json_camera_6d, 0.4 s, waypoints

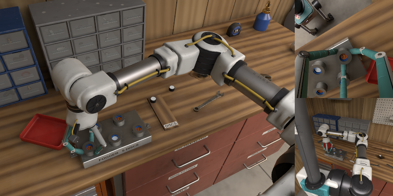R -181 158 776, -4 70 72, -84 -41 35, 35, tips 0 -24 199, 20 13 199, -21 11 199. Camera 725, 4 -69 -72
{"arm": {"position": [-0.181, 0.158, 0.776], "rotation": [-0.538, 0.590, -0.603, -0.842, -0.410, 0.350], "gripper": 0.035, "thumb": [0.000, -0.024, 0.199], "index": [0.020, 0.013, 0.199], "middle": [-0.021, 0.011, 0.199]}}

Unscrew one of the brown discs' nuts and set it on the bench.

{"arm": {"position": [-0.181, 0.157, 0.776], "rotation": [0.462, 0.652, -0.601, -0.886, 0.307, -0.349], "gripper": 0.020, "thumb": [0.000, -0.007, 0.193], "index": [-0.001, -0.001, 0.191], "middle": [0.002, 0.000, 0.191]}}
